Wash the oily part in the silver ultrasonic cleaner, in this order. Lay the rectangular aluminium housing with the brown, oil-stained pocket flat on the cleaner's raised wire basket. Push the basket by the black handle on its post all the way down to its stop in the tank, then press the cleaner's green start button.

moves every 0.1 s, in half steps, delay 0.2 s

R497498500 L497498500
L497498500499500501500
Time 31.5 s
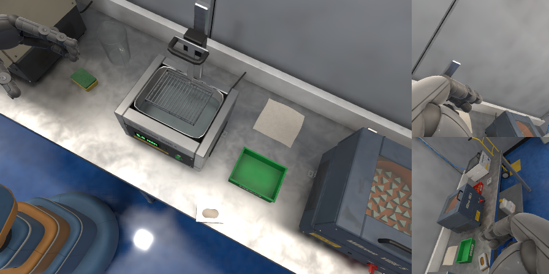C566 R417604177523521595589535471096t517487622i529606624m506607625r482607621e339649122 L442588316582530451452489413096t517513622i529394624m506393625r482393621e357601381

L503502497494502503500
L513510493484506507500
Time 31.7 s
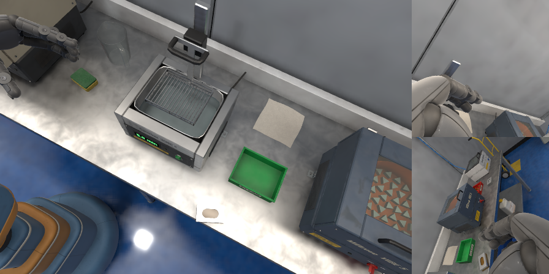C566 R417605177523521595589535471096t517487622i529606624m506607625r482607621e339649122 L442588316582530451452489413096t517513622i529394624m506393625r482393621e357601381

L524518488474510514500e524510505
L536526482463512519500e530512505
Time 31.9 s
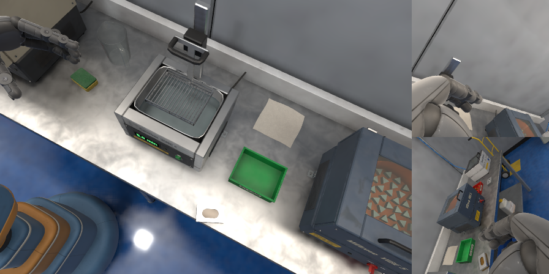C566 R417605177523521595589535471096t517487622i529606624m506607625r482607621e339649122 L442589316581530449451485414096t517513622i529394624m506393625r482393621e358601381

L543534475453514526500e541518505
L549540470443514530500e552526505
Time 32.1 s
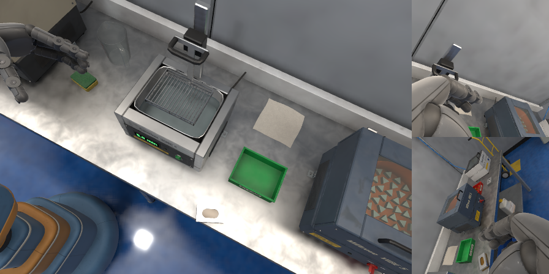C566 R417605177523521595589535471096t517487622i529606624m506607625r482607621e339649121 L446591314576528442449472419096t517513622i529394623m506393625r482393621e361603382

L556546463434512535500e559528504
L563550459427512542500e565532501
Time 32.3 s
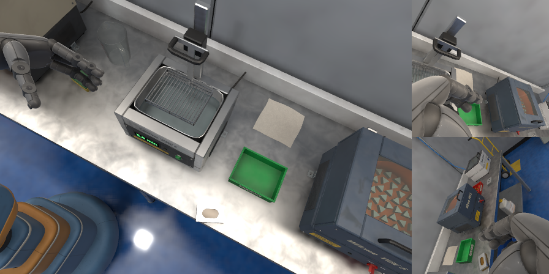C566 R417605177523521595589535471096t517487622i529606624m506607625r482607621e339649121 L451596310570524433448452429096t517513622i529394623m506393625r482393621e365605382

L569556456420508549500
L573562452417502555500
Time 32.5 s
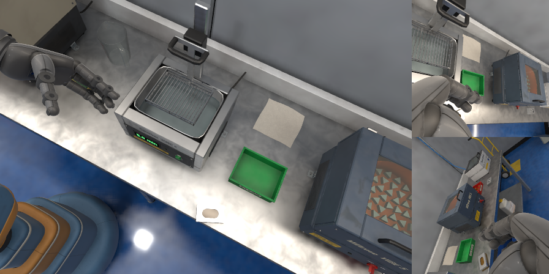C566 R417604177523521595589535471096t517487622i529606624m506607625r482607621e339649121 L458601306564515425455428447096t517513622i529394623m506393625r482393621e371608383

L579572449415496559500
L585582449415490565500
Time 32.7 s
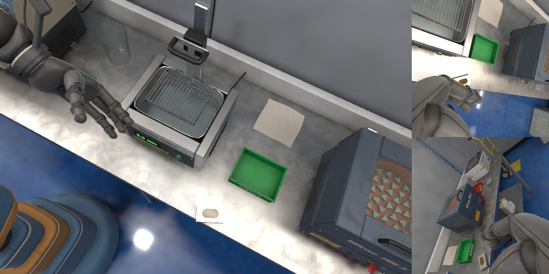C566 R417605177523521595589535471096t517487622i529606624m506607625r482607621e339649121 L466607300560503420470408474096t517513622i529394623m506393625r482393621e379612382

L589594451416484569500
L590610452422478572500
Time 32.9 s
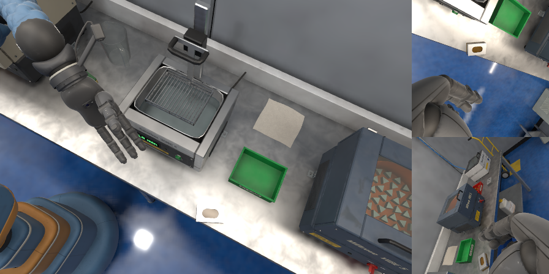C566 R417605177523521595589536471096t517487622i529606624m506607625r482607621e339649121 L475615295562492422494400505096t517513622i529394623m506393625r482393621e387617381

L587626455429472573500
L582640458436466575500e570564460
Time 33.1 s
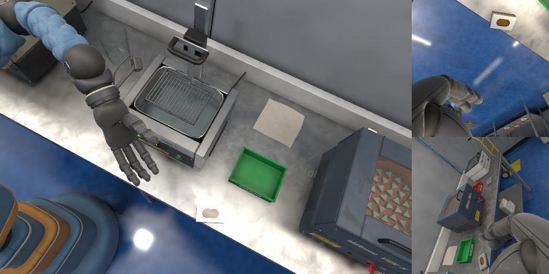C566 R417605177523521595589536471096t517487622i529606624m506607625r482607621e339649121 L486626289570487430519409536096t517513622i529394623m506393625r482393621e396622378

L572654462443462574500e565554455
L560660465453460570500e556552452
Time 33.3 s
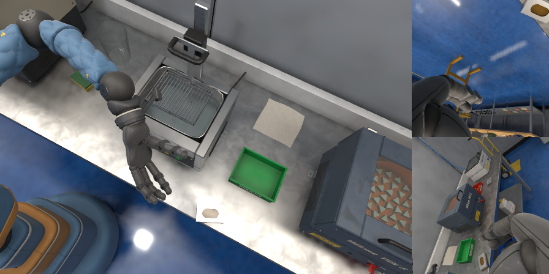C566 R417605177523521595589536471096t517487622i529606624m506607625r482607621e339649121 L496641285581492441537429560096t517513622i529394623m506393625r482393621e404629374

L547666471463460566500e555548447
L533664477469460560500e543548450
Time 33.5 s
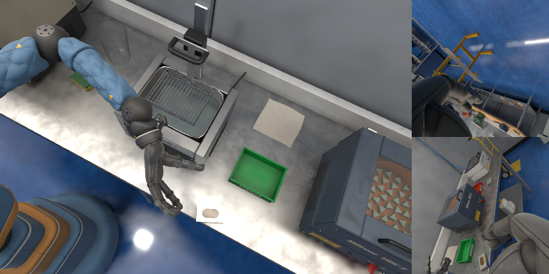C566 R417605177523521595589536471096t517487622i529606624m506607625r482607621e339649121 L504659281589506454543455578096t517513622i529394623m506393625r482393621e411635370

L520654483476460553500e541542450
L509644489483462546500
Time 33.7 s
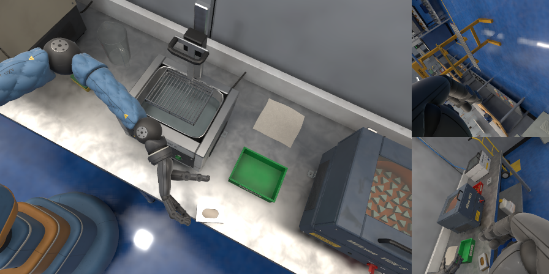C566 R417605177523521595589535471096t517487622i529606624m506607625r482607621e338649121 L509678279591523466539476589096t517513622i529394623m506393625r482393621e416641364

L503624494489466538500
L497608500494470531500
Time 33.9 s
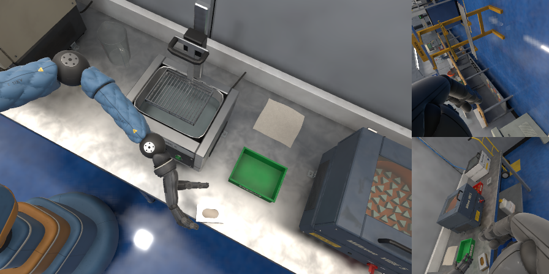C566 R417605177523521595589535471096t517487622i529606624m506607625r482607621e339649121 L511696277589538477528491595096t517513622i529394623m506393625r482393621e420646359

L494586503495474524500
L493564501498480518500
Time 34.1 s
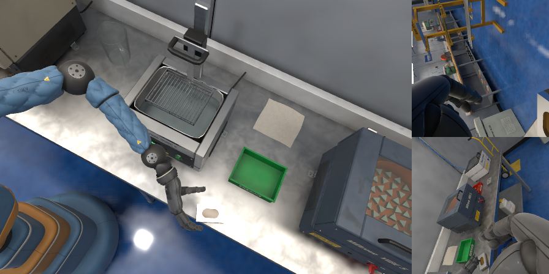C566 R417605177523521595589536471096t517487622i529606624m506607625r482607621e339649121 L512710277586550486517497598096t517513622i529394623m506393625r482393621e423649354

L494544503500486511500
L496520501500492506500
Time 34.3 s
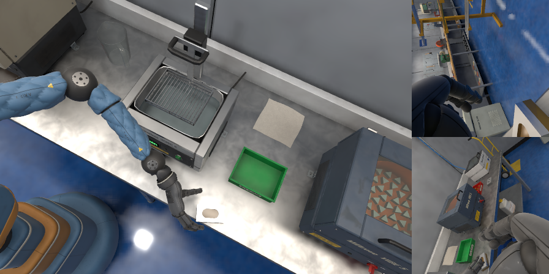C566 R417605177523521595589536471096t517487622i529606624m506607625r482607621e339649121 L511719278582557493508500600096t517513622i529394623m506393625r482393621e425652351

L494508503500498503500
hold
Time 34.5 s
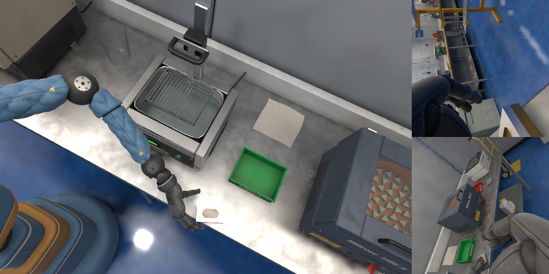C566 R417605177523521595589535471096t517487622i529606624m506607625r482607621e339649121 L511723278580560497504500600096t517513622i529394623m506393625r482393621e426653349

hold
hold
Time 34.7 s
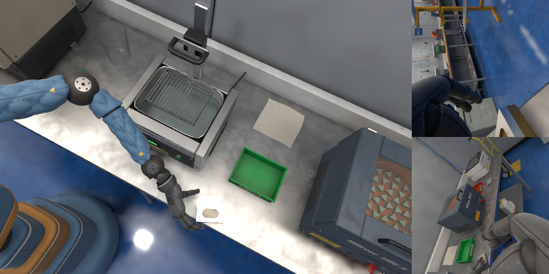C566 R417605177523521595589535471096t517487622i529606624m506607625r482607621e339649121 L511724278580560497503500600096t517513622i529394623m506393625r482393621e426653348

L499496499
hold
L496494498
hold
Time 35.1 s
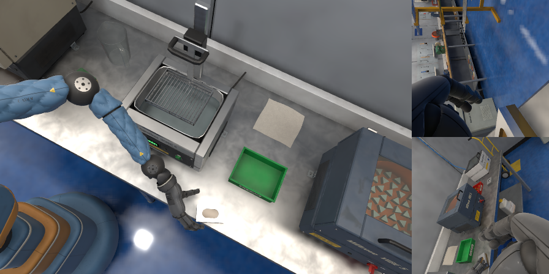C566 R417605177523521595589535471096t517487622i529606624m506607625r482607621e339649121 L511724278580560497503500600096t517513622i529394623m506393625r482393621e426654348

L497494500
hold
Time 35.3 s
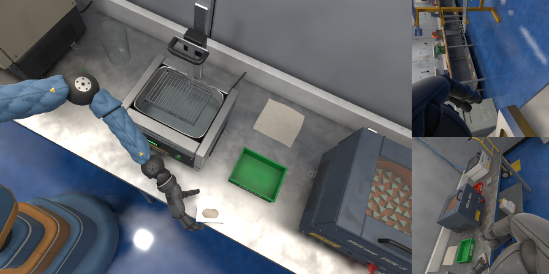C566 R417605177523521595589536471096t517487622i529606624m506607625r482607621e339649121 L510724278580560497503500600096t517513622i529394623m506393625r482393621e426653348

hold
L514510495t500498501i500502501m500502500r500502500
L529522489t500493502i499507501m500508500r501508500
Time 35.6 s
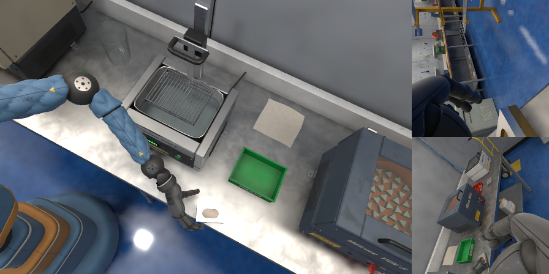C566 R417605177523521595589535471096t517487622i529606624m506607625r482607621e339649121 L510724278580560497503500600096t517513622i529394623m506393625r482393621e426653348

L533532488t500489501i499511501m500512500r501512500
L536530491t500492501i499512500m500512500r501512500
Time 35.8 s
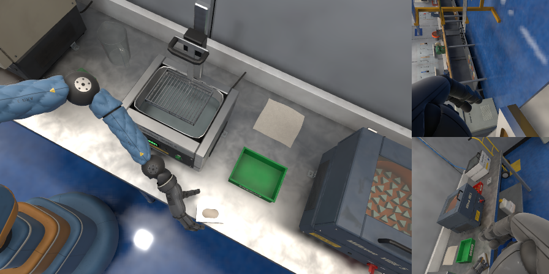C566 R417604177523521595589535471096t517487622i529606624m506607625r482607621e339649121 L512724277580560497503500600096t517512622i529394624m506393625r482393621e427654347

L530528494t500495500i500505500m500505500r500505500
L523524498t500495500i500504500m500505500r500504500
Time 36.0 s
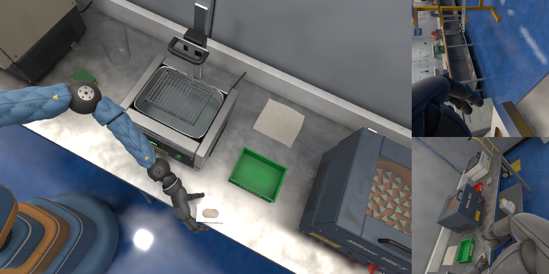C566 R417605177523521595589536471096t517487622i529606624m506607625r482607621e339649121 L516728276580560497504500600089t517506624i528402625m506400625r483401621e427659343

L518522499t500499500i500501500m500501500
L516518499t500489501i499508500m500504500
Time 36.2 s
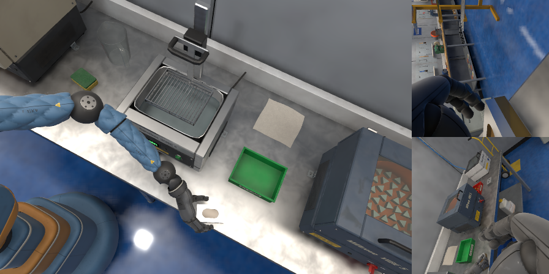C566 R417605177523521595589536471096t517487622i529606624m506607625r482607621e339649121 L520732275580560497504500600079t517502624i528408625m506406625r483406621e428663338

L507510499t500498500i500501500m500501500
Lt500491500i500505500m500503500
